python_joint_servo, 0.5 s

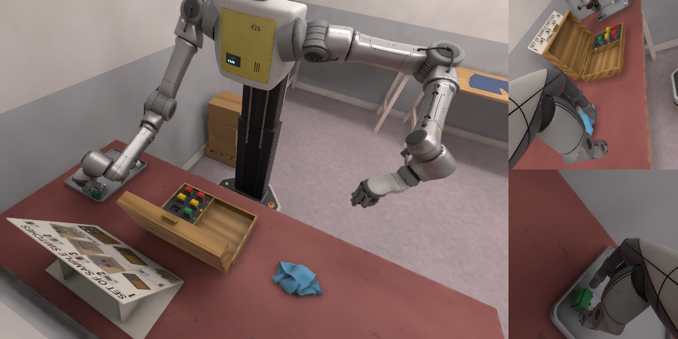R joints 33 10 -13 48 -19 -84 89, 665 -382 39, -13 -4 -99, 26 -97 0, 20, tips 14 25 134, 17 77 136, 7 47 80, -11 44 71. L joints -47 87 24 107 125 -53 -73, 336 588 262, 0 -1 -100, -56 83 -1, 21, tips 14 -25 134, 17 -76 136, 7 -47 80, -11 -44 71. Torso joints 916. Base. Camera 930 428 847, -65 -26 -71, -46 88 10
right.servo_j([0.580, 0.181, -0.222, 0.832, -0.336, -1.464, 1.562])
right.gripper.move(0.020)
right.move_thumb(0.014, 0.025, 0.134)
right.move_index(0.017, 0.077, 0.136)
right.move_middle(0.007, 0.047, 0.080)
right.move_ring(-0.011, 0.044, 0.071)
left.servo_j([-0.812, 1.513, 0.424, 1.867, 2.176, -0.923, -1.269])
left.gripper.move(0.021)
left.move_thumb(0.014, -0.025, 0.134)
left.move_index(0.017, -0.076, 0.136)
left.move_middle(0.007, -0.047, 0.080)
left.move_ring(-0.011, -0.044, 0.071)
torso.move(0.916)
base.move(0.000, 0.000, 0.000)

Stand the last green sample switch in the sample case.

right.servo_j([0.607, 0.173, -0.232, 0.732, -0.329, -1.414, 1.596])
right.gripper.move(0.017)
right.move_thumb(0.015, 0.028, 0.134)
right.move_index(0.016, 0.073, 0.136)
right.move_middle(0.007, 0.047, 0.079)
left.servo_j([-0.811, 1.513, 0.422, 1.866, 2.176, -0.923, -1.269])
